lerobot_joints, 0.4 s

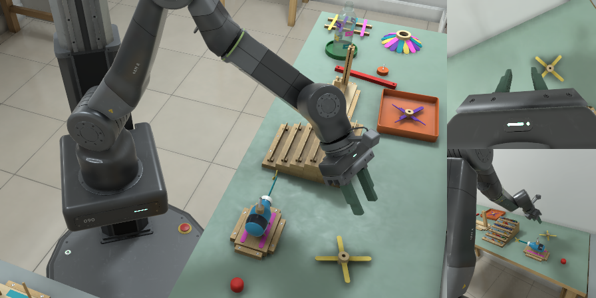R joints -63 36 88 -39 29 -119, 451 497 894, 51 31 -80, 53 -85 1, 41. Torso joints 327. Camera 1051 50 1685, -71 18 -68, 25 97 0
{"j1.pos": -62.7, "j2.pos": 36.2, "j3.pos": 88.1, "j4.pos": -39.4, "j5.pos": 29.1, "j6.pos": -119.3, "grip.pos": 37, "t1.pos": 326.8}

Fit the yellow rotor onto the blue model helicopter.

{"j1.pos": -55.0, "j2.pos": 37.3, "j3.pos": 92.0, "j4.pos": -50.3, "j5.pos": 25.1, "j6.pos": -106.9, "grip.pos": 37, "t1.pos": 326.8}
